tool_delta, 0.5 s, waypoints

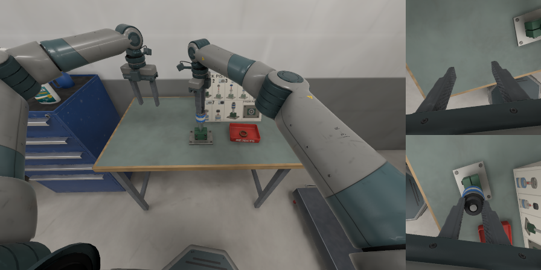R -11 419 595, 0 100 0, 40 0 92, 32. L -253 376 586, 0 100 0, 99 0 -15, 70. Base. Head 8 45. Camera 1411, 0 71 70, 100 0 0

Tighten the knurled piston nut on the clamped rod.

R499500500500500485512 L500500500 E500500
